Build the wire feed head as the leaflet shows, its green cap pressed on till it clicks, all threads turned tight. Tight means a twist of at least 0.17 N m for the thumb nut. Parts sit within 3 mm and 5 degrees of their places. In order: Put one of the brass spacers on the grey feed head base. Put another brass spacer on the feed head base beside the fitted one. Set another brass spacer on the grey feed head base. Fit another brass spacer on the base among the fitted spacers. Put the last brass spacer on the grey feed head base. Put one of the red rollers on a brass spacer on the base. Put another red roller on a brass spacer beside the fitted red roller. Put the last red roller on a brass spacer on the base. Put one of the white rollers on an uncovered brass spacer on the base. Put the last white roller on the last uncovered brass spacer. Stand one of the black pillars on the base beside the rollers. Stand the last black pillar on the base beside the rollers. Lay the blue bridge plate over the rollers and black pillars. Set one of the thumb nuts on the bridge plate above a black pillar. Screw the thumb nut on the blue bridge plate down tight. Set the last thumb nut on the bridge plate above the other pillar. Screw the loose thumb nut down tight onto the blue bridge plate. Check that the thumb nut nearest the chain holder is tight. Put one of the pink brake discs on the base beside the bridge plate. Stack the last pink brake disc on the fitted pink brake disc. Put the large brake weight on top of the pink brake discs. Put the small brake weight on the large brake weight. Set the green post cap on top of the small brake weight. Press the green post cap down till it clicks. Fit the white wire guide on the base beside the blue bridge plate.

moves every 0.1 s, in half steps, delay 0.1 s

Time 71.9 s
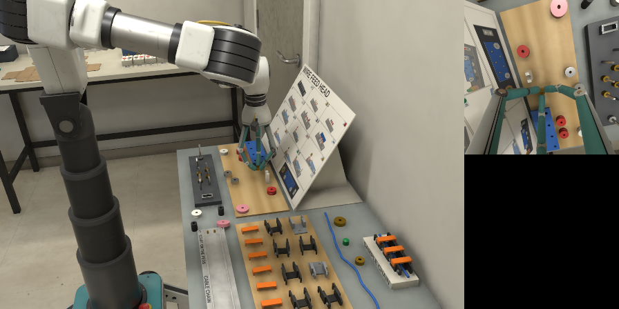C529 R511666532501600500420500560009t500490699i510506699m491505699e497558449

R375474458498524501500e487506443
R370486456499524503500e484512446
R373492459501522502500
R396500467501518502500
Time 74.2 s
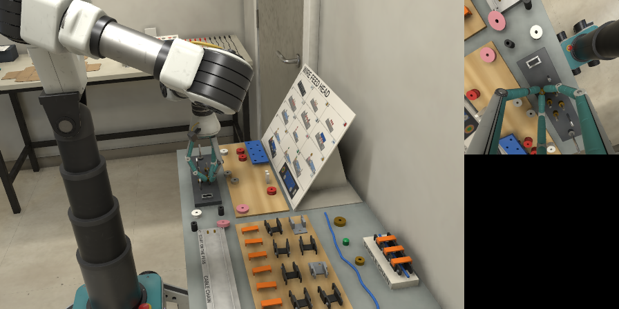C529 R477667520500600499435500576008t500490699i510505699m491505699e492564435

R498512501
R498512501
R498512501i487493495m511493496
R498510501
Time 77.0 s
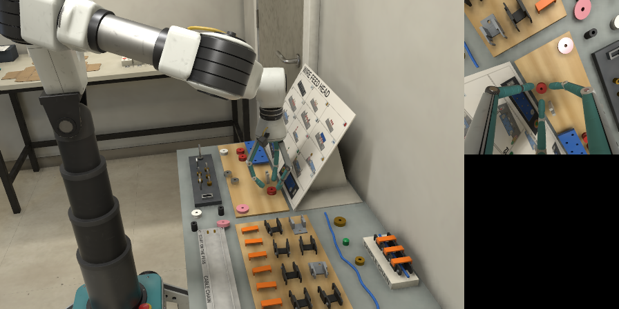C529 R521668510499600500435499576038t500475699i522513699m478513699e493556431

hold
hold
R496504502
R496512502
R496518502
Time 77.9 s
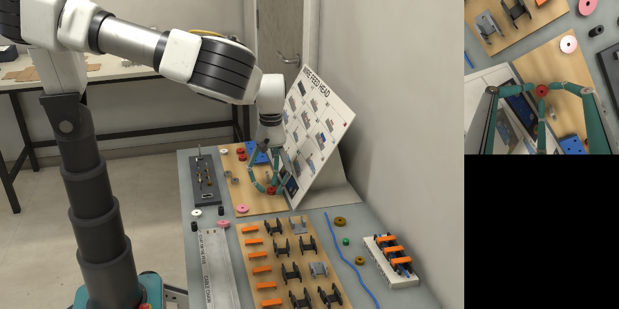C529 R521672510500600500435500576038t500475699i522513699m478513699e493558432

hold
hold
Rt500502500i498499500m502499500
Rt500504500i496498500m504498500
Rt500504500
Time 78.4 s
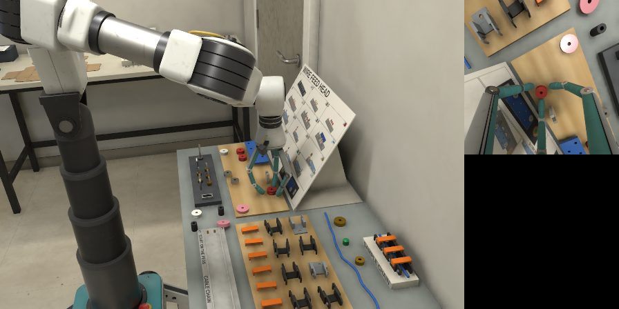C529 R521673510500600500435500576037t500475699i522512699m478512699e493558432

R499498503t500504500i496498500m504498500
Rt500504500i496498500m504498500
Rt500504500i496498500m503498500
R498498501t500504500i496498500m504498500
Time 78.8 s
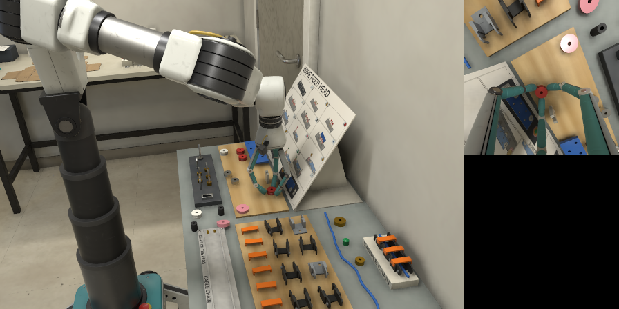C529 R521673510500600500435500576026t500480699i517510699m483510699e493558433

Rt500502499i496498499m504498499
Rt500507497i490494496m511494496
Rt500512495i484490493m517490493
R496494502t500513496i484490493m517490493
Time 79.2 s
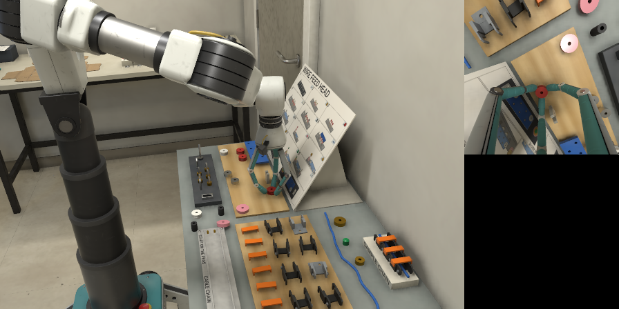C529 R521673510500600500435500576023t500482699i515509699m485509699e493558433

R494478502
R487458505t500511497
R459446510
R430444518
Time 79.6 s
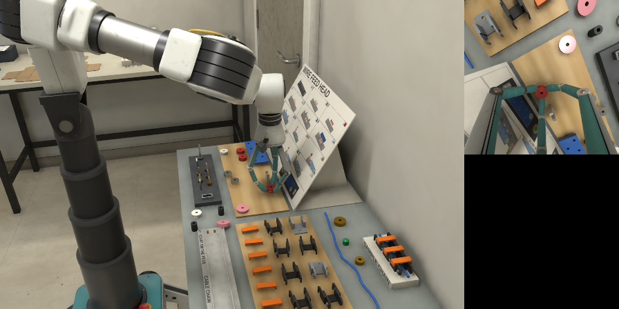C529 R519669510500600500435500576021t500483698i514509699m485509699e493556431

R403458522
R390472526e499500498
R382484529e500508504
R380488530e500514511
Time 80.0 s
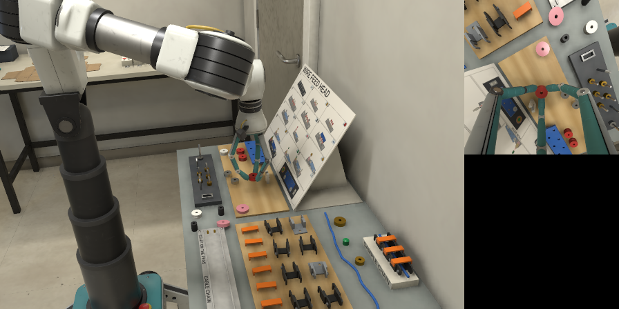C529 R506662513500600500435500576021t500483698i514509699m485509699e493555429

R380492530e500520515
R387494525498502501500
R410502522
R433508517
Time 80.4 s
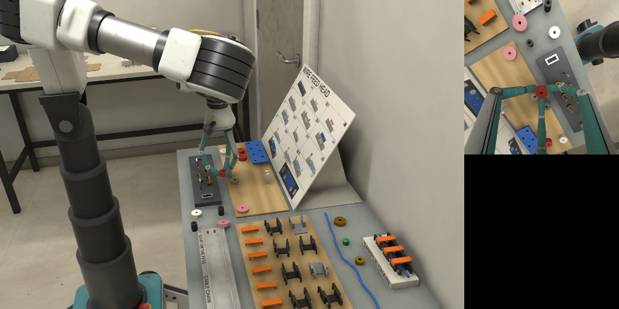C529 R485661518500600500435500576021t500483698i514509699m485509699e493558432

R463510509501500502500
R483504505
R494500502
hold
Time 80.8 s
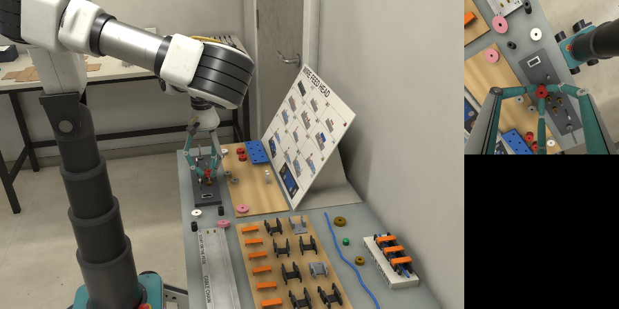C529 R477662520500600500435500576021t500483698i514509699m485509699e493562435

hold
R498500501
R498502501
R496504502
R496508502
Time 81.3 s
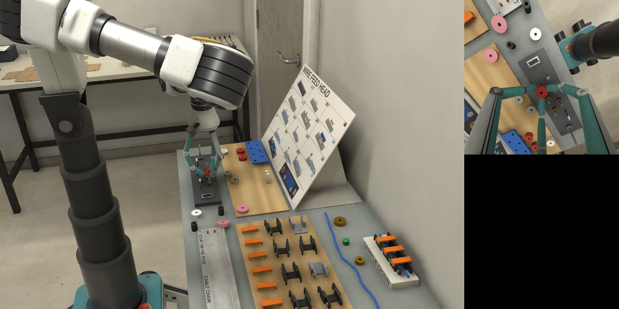C529 R477663520500600500435500576021t500483698i514509699m485509699e493562435

R496510502i485490494m517492493
R498510501
R499510503
R498512501
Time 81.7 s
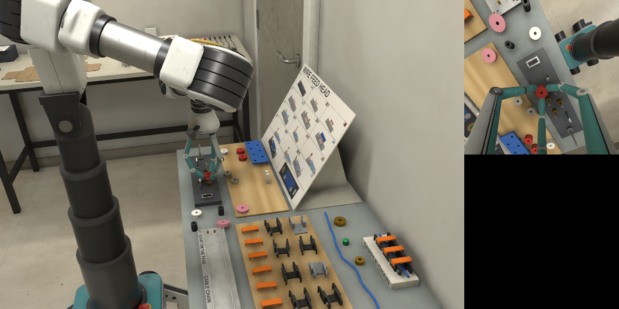C529 R476665520500600500435500576021t500483698i515508699m486509698e492563435

R498512501
R498512501
R498512501
R498512501499500498500
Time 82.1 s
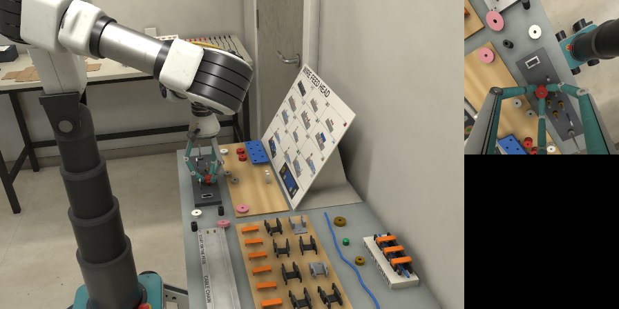C529 R476667520499600500435500576021t500483698i515508699m486509698e492564435

R498508501
R498504501
Rm516491494
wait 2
Rt500506498i492495497m508495497
R498498501500502500500t500501500i500500501m500500501
Rt500499500i501500500m499501500
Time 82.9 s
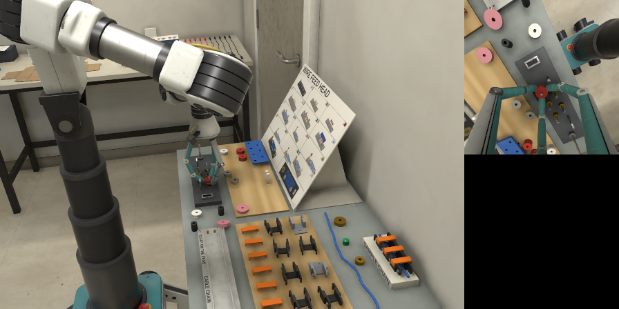C529 R477669520500600500435500576021t500483698i515508699m486509698e492565435

Rt500498500i501501500m499501500
R497496503t500498500i501501499m499501499
R499490503t500497500i502501500m498501500
R500474506t500499500
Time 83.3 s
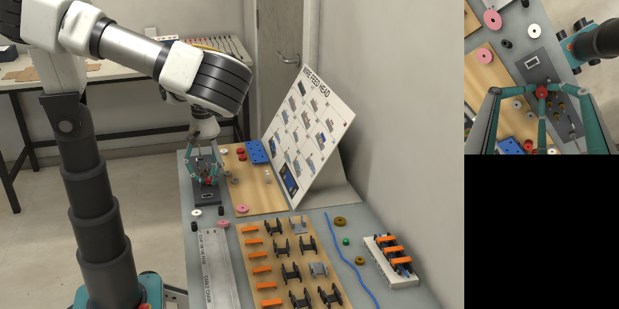C529 R476668520500600500436500577026t500480699i517510699m484510699e492566435

R504458516500498500500t500498500i503501500m498501500
R518452544i502501500m498501500
R530458574500500500500t500498501m498501501
R542472597i501501501m498500501
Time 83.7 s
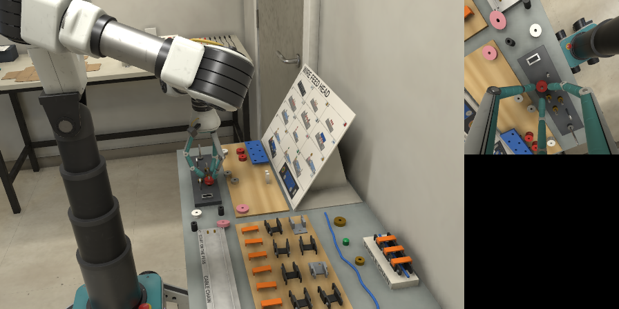C529 R479662524500600500435500576032t500478699i520511699m481512699e494562440

R547486608498502501500e521490598
R549494614e515494604
R550496616500502500500e508496605
R551498613
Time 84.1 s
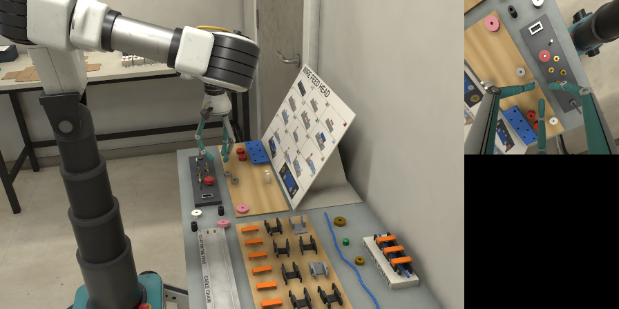C529 R487660543499600499436500577034t500477700i521512700m479512700e497561459

R550500611502502499500
R548510608
R544520601
R531532576501502497500
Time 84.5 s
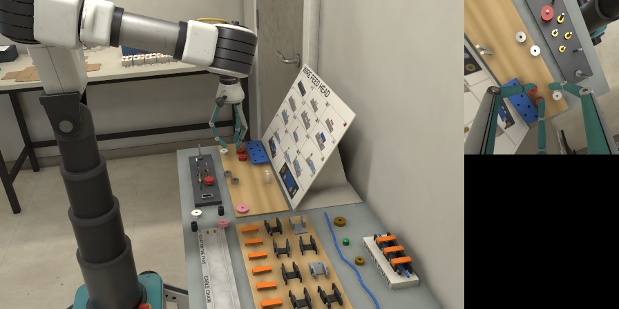C529 R495660560499600499437500578034t500477700i521512700m479512700e496561472

R518538544
R508532519
R502518506
hold
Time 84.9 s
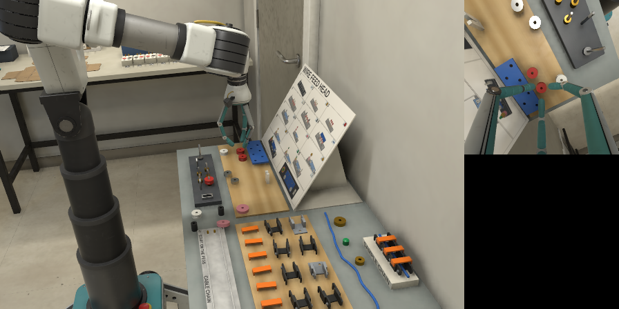C529 R500666570500600499438500578034t500477700i521512700m479512700e493565483

R496502502
R498500501500500500500
hold
hold
